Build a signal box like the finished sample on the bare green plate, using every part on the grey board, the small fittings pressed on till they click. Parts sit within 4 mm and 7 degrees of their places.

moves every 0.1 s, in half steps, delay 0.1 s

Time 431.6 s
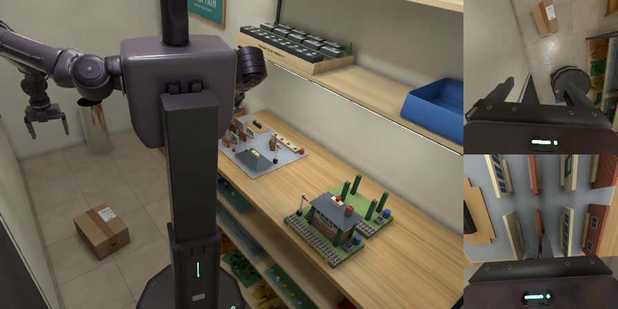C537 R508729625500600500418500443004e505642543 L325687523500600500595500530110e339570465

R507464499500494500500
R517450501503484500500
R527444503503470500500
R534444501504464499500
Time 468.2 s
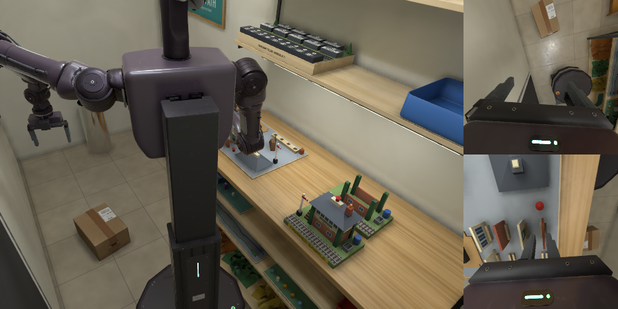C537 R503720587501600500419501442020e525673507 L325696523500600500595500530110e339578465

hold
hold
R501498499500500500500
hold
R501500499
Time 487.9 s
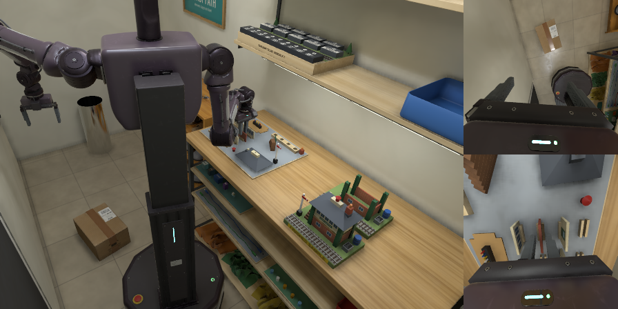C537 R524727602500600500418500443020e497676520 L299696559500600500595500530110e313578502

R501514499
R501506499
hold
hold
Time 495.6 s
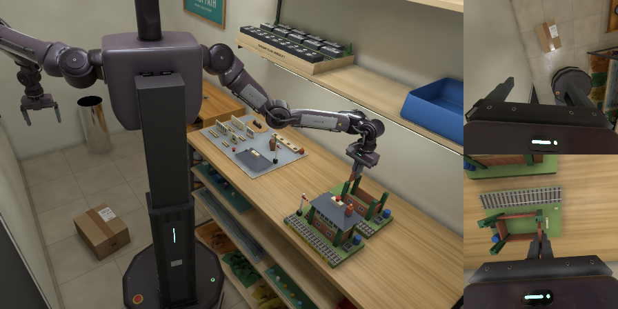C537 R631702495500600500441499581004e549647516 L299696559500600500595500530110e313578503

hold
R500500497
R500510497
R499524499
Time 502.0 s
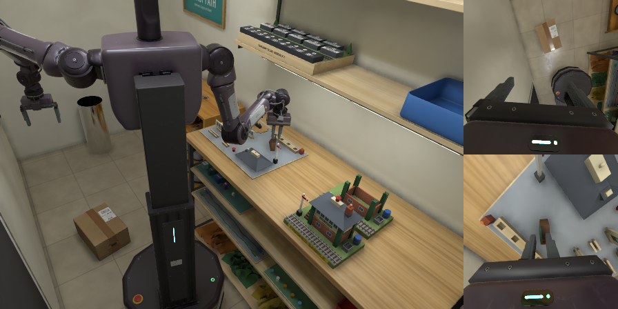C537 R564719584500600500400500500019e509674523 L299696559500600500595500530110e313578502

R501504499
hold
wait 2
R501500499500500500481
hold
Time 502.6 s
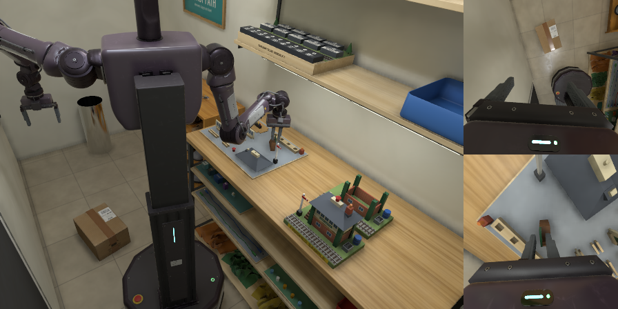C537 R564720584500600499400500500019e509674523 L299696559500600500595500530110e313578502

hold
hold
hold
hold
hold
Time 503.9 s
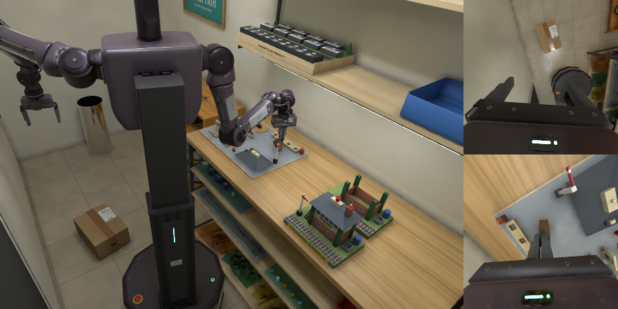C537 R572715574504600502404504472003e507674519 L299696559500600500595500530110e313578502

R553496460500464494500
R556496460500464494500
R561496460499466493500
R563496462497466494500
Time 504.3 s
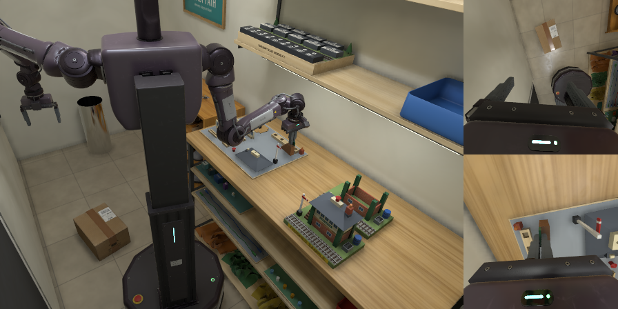C537 R585714566507600503415508447003e507674523 L299696559500600500595500530110e313578502

R565496462497464494500
R567496460496464493500
R567494460496464493500
R567494460496464493500
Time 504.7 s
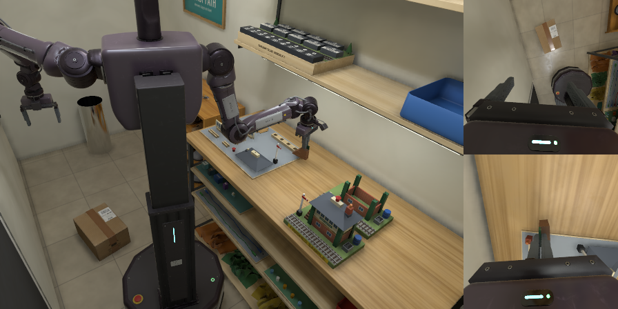C537 R599713558511599503434510426003e511673528 L299696559500600500595500530110e313578502

R567494460495466494500
R565494459495466494500
R564494457495464494500
R561496457495464494500
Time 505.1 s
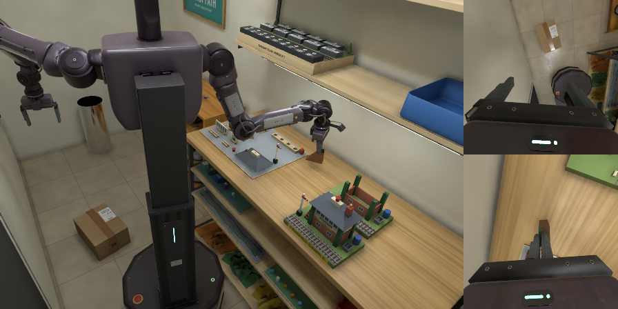C537 R614713549514599503457509410003e520670530 L299696559500600500595500530110e313578502

R558494457493466495500
R556494457493466495500
R551494456493466498500
R546494452493464501500
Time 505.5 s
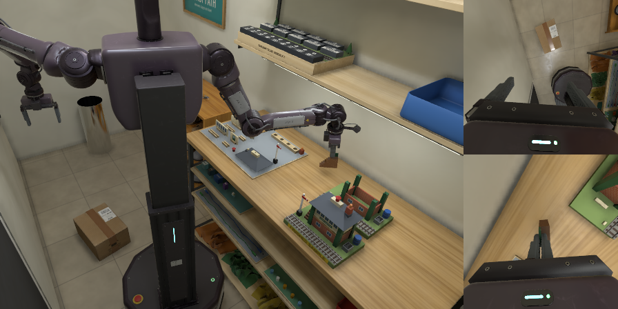C537 R626712540516599502483504402003e529665530 L299696559500600500595500530110e313578502

R540494452494464503500
R533496450494466503500
R528494450493466504500
R521494449494466505500
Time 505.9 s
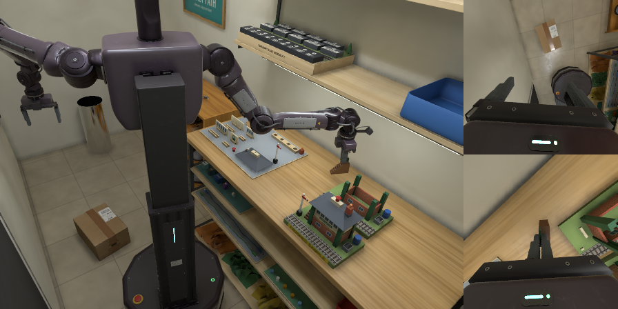C537 R634711529512599501510499401003e537660526 L299696559500600500595500530110e313578502

R511494447495466507500
R502496443495464507500
R497496443497464508500
R487498441497466508500
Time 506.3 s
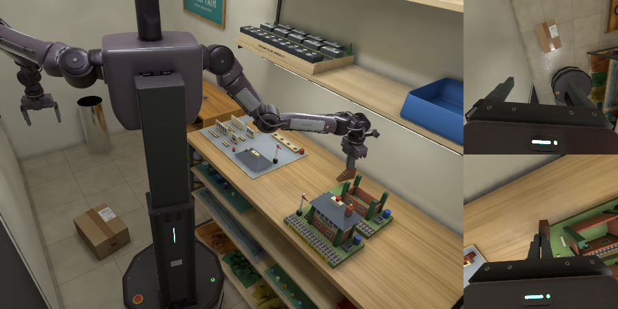C537 R636711518506600500537498407003e542656521 L299696559500600500595500530110e313578503

R479502441497468508500
R477508448498472507500
R478508461500480506500
R484506474501486504500
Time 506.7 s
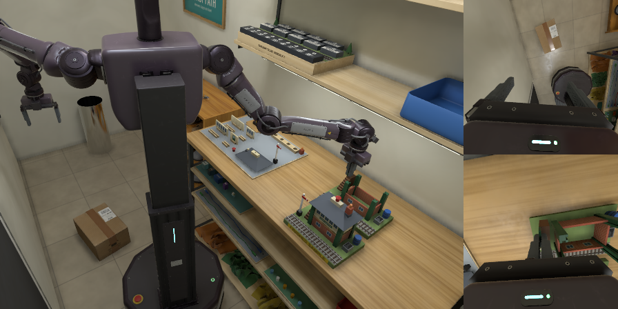C537 R631712507501600500556499417003e541656517 L299696559500600500595500530110e313578503

R491504484500492503500
R495502491
hold
hold
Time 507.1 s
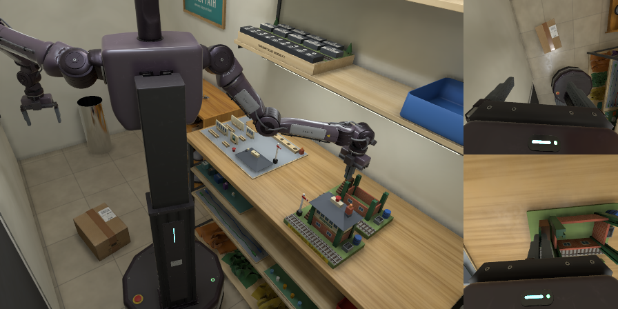C537 R630713505500600500559500419003e541656516 L299696559500600500595500530110e313578503

hold
R499498499501498499500
R500502497
R500506494
R503506492
R502506493
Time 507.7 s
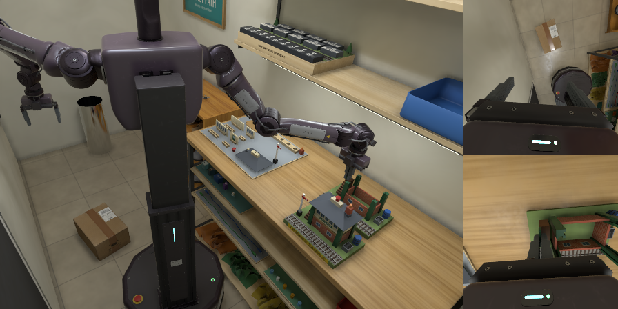C537 R630714504500600500559500420003e541656515 L299696559500600500595500530110e313578503

R502504496
hold
R500498497
hold
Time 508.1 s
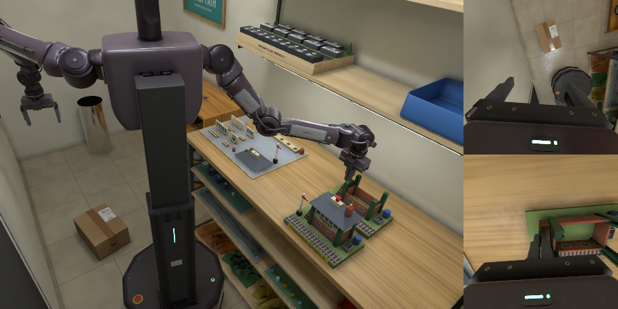C537 R630715504500600500559500420003e541656515 L299696559500600500595500530110e313578503

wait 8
R497498497
hold
hold
hold
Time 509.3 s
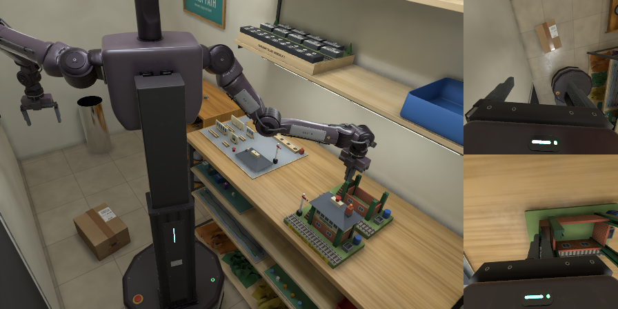C537 R630715504500600500559500420003e541656515 L299696559500600500595500530110e313578503

R500502500500502500500
R501504499500504500500
R500504497
R500504497
R499504499
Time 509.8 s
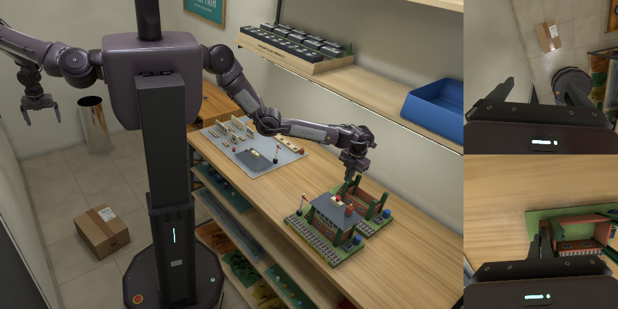C537 R630716504500600500558500419003e541656515 L299696559500600500595500530110e313578503

R499504499
R499510499
R497514497
R497512497
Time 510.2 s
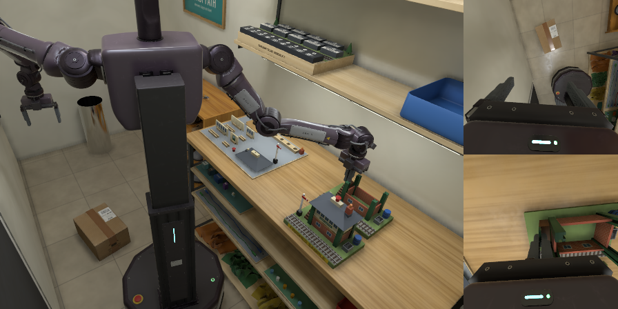C537 R630717504501600500558499419003e541656515 L299696559500600500595500530110e313578503

R497518497
R500524497
R500528497
hold
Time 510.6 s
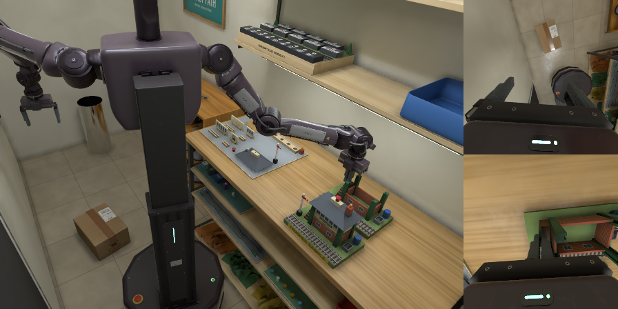C537 R630717504501600500558499419003e542654515 L299696559500600500595500530110e313578503

hold
R497518497
R497510497
R497506497
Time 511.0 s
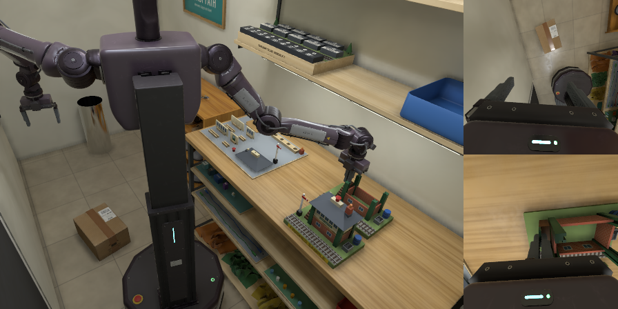C537 R630717504501600500558499419003e542655515 L299696559500600500595500530110e313578502

R497502497
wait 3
R499500499500500500507
R499498499
R499496499
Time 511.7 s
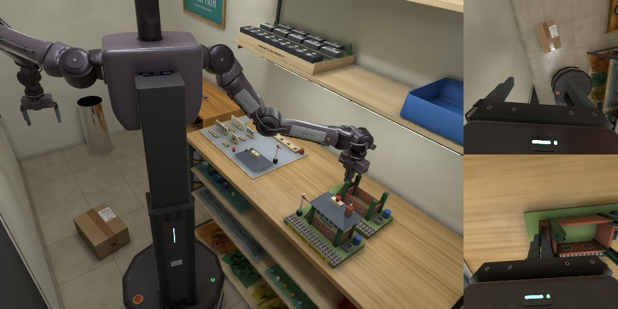C537 R630717504501600500558500419003e541656515 L299696559500600500595500530110e313578503

hold
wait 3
R499494499500500500507
hold
hold
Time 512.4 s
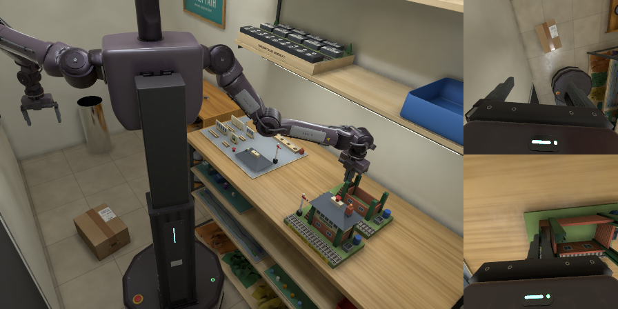C537 R630717504501600500558500419003e541656515 L300695559500600500595500530110e313578503

R499496499500500500511
hold
hold
R499500496
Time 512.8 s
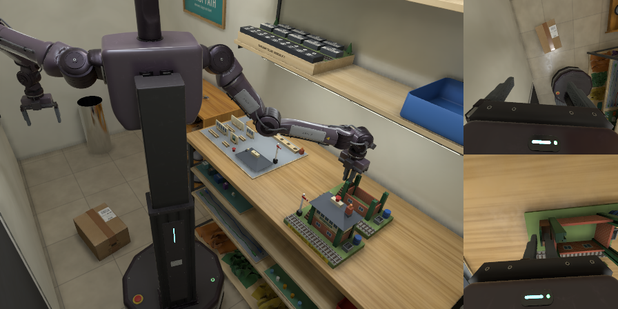C537 R630717504501600500558500419014e541656515 L299696559500600500595500530110e313578503

R500490497
R500474497
R500458497
R499446499
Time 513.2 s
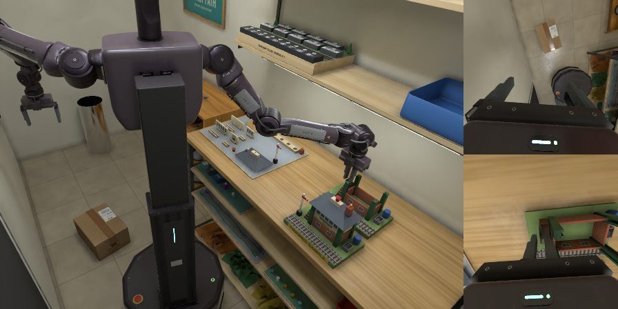C537 R630712504501600500558500419014e541656516 L299696559500600500595500530110e313578503

R495450507500498500500
R489472521500494500500
R477492540501488499500
R468504562500482497500
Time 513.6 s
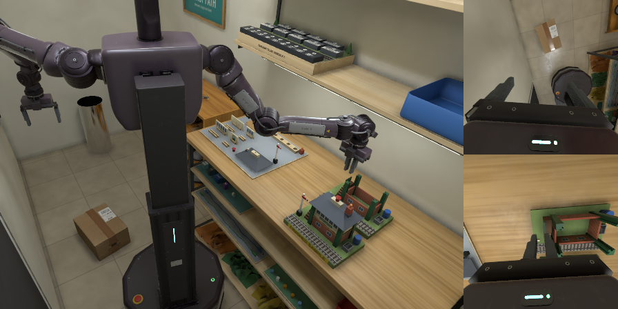C537 R628705509502600500562499422014e538659519 L299696559500600500595500530110e313578503

R461508579499476496500
R455510587500472494500
R452512590502470496500
R452512590502468496500
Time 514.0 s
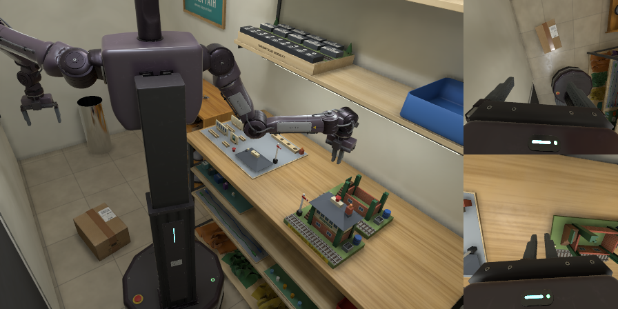C537 R618707528505600500577496436014e527667527 L299696560500600500595500530110e313578503

R452510590500468494500
R452512590500466494500
R451512591500464497500
R449512590500464497500
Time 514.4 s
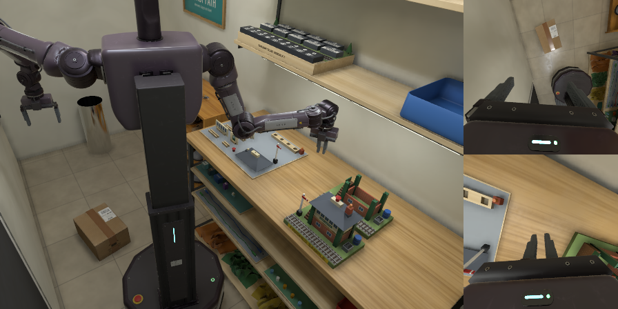C537 R607709549509600502590492458014e516671533 L299696559500600500595500530110e313578502

R448512588502464496500
R445512588501464499500
R445512588501464499500
R444512587501466499500
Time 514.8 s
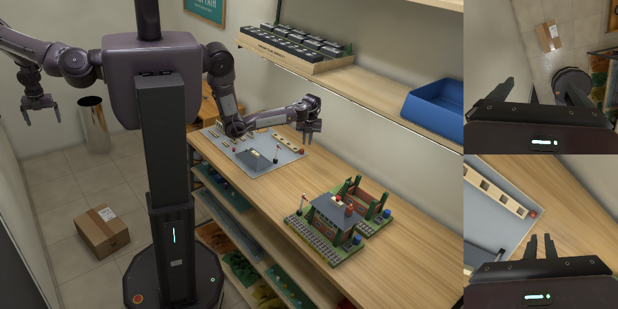C537 R593713571511599505599490488014e508673536 L299696559500600500595500530110e313578502

R441512587500466500500
R441510587500468500500
R440510585500468500500
R440510582501470501500
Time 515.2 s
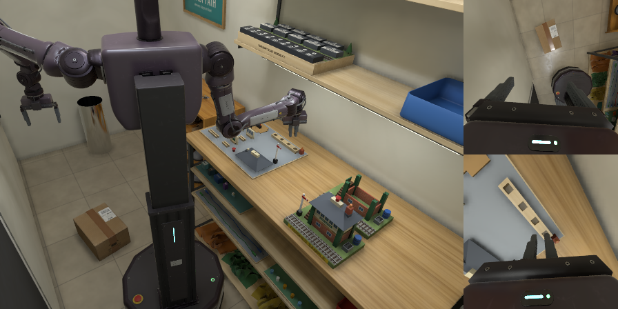C537 R582715589510599506599489510014e504674537 L299696559500600500595500530110e313578502

R438512584501472501500
R440510585500472500500
R440510582500474500500
R437510582500476503500
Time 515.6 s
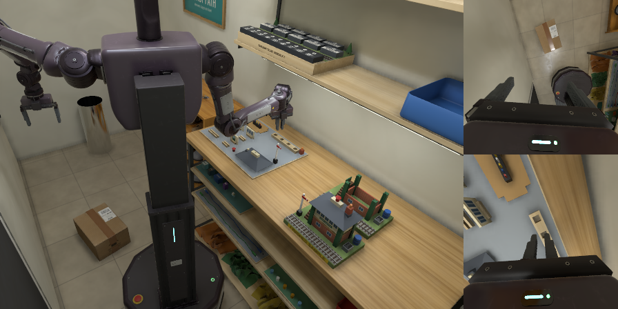C537 R568717608508599508595489531014e503673540 L299696559500600500595500530110e313578502

R437512582497476506500
R437510582494478505500
R440508577493480507500
R446508566493482507500
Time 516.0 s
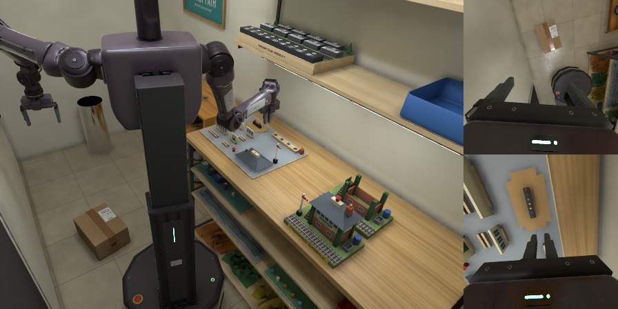C537 R552720628502600503588496548014e506671549 L299696560500600500595500530110e313578502

R458508552494486505500
R470510536496490504500
R484510521
R491508508500498500500
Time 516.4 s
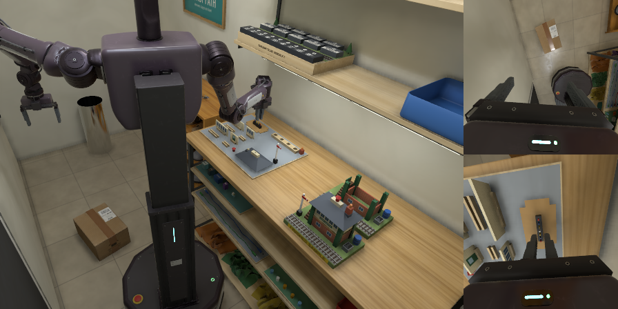C537 R546723635500600500584500554014e507668555 L299696559500600500595500530110e313578502

R497504503
hold
hold
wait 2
R500500497500500500514
